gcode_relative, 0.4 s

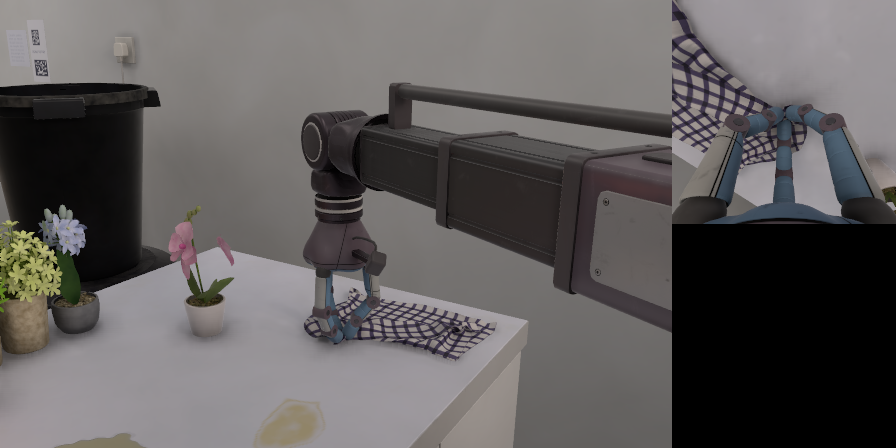R 699 212 995, -2 -1 -100, 23 97 -1, 5, tips 0 -9 147, 10 5 146, -9 5 146. Camera -77 369 1367, 94 -18 -28, -19 -98 0

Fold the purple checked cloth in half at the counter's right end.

G91 G1 X2.3 Y0.4 Z0.4 A0.2 B0.5 C0.0 S0.0
M100 (thumb) 0.0 -1.5 0.1
M100 (index) 1.1 0.5 -0.1
M100 (middle) 3.4 -1.5 0.4
